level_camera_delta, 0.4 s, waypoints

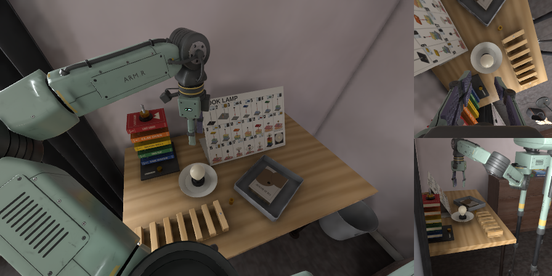R -41 347 377, -1 100 0, -15 0 -99, 47. Base. Head -20 44. Camera 622, 0 70 72, 100 0 0

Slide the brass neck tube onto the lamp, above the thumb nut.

R622585421500454499503 B500500500 E500500
